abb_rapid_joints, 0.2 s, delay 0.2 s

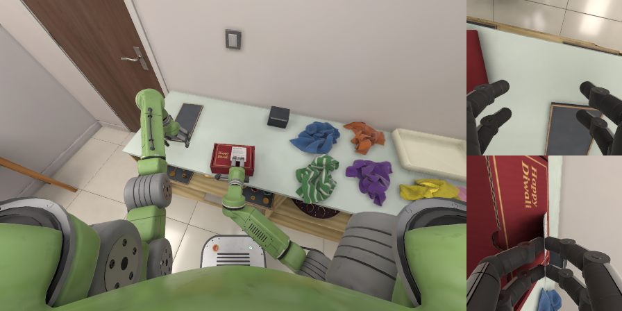R joints -49 -42 53 81 -45 -68 93, 484 -24 115, 93 -9 -36, 36 -4 93, 0, tips 18 -5 146, 18 6 146, -18 6 146, -18 -5 146. L joints 11 -1 79 31 53 -133 -56, 563 269 162, 9 -6 -99, 11 99 -5, 80, tips 19 48 147, 18 -48 147, -18 -48 147, -18 48 146. Torso joints 728. Base. Head 0 57. Camera 102 1 761, 54 0 -84, 0 -100 0
T_ROB_R: MoveAbsJ [-49.2,-42.4,53.2,81.2,-45.2,-68.4,92.7], vmax, fine, tool0;
T_ROB_R: g_MoveTo 0.0;
T_ROB_R: Set_thumb [18.0,-4.9,145.7];
T_ROB_R: Set_index [18.4,6.4,145.9];
T_ROB_R: Set_middle [-18.4,6.3,145.9];
T_ROB_R: Set_ring [-18.4,-5.1,145.7];
T_ROB_L: MoveAbsJ [10.6,-1.2,79.3,31.3,53.2,-132.7,-56.4], vmax, fine, tool0;
T_ROB_L: g_MoveTo 79.9;
T_ROB_L: Set_thumb [18.9,47.9,146.8];
T_ROB_L: Set_index [18.4,-48.0,146.9];
T_ROB_L: Set_middle [-18.4,-47.8,146.8];
T_ROB_L: Set_ring [-18.4,47.8,146.4];
Set_torso [727.5];
Set_base [0.0,0.0,0.0];
Set_head [0.1,57.3];

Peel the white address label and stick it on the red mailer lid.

T_ROB_R: MoveAbsJ [-42.0,-42.9,64.7,79.8,-16.8,-79.0,74.4], vmax, fine, tool0;
T_ROB_R: Set_thumb [18.0,-6.0,145.7];
T_ROB_R: Set_index [18.4,7.4,145.9];
T_ROB_R: Set_middle [-18.4,7.2,145.8];
T_ROB_R: Set_ring [-18.4,-6.2,145.8];
T_ROB_L: g_MoveTo 80.2;
T_ROB_L: Set_thumb [19.0,48.0,147.2];
T_ROB_L: Set_index [18.4,-48.3,146.9];
T_ROB_L: Set_middle [-18.4,-48.2,146.8];
T_ROB_L: Set_ring [-18.4,48.1,146.4];
Set_base [0.0,-0.1,0.0];
Set_head [0.0,57.4];
